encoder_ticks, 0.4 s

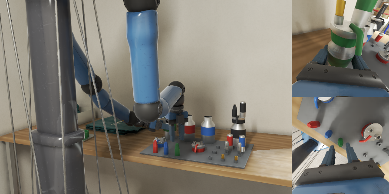R joints -7 -2 103 0 -101 135, 421 -174 931, 0 0 -100, 79 -62 0, 36. L joints -11 26 30 111 -38 53, 649 -29 916, 65 -71 -26, -74 -68 1, 71. Torso joints 830. Base. Camera -775 -730 1338, 85 51 -16, 51 -86 -3
1968,2026,3220,2045,897,3587,36,1918,2340,2392,3315,1619,2656,71,830,0,0,2048

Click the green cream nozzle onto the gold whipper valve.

1974,2020,3194,2051,931,3582,36,1918,2338,2396,3314,1619,2658,60,831,0,0,2048
